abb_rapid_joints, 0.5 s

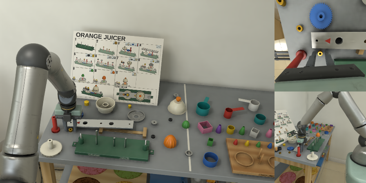R joints 1 35 -1 109 1 36 -7, 531 -11 18, 0 0 -100, 9 -100 0, 30. Torso joints 532. Base. Camera -473 -351 990, 81 4 -59, 9 -99 5
MoveAbsJ [0.6,35.2,-0.8,109.0,0.6,36.0,-7.2], vmax, fine, tool0;
g_MoveTo 30.0;
Set_torso [532.1];
Set_base [0.0,0.0,0.0];

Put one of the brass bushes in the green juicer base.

MoveAbsJ [0.5,35.6,-0.9,109.0,0.8,35.5,-6.8], vmax, fine, tool0;
g_MoveTo 14.0;
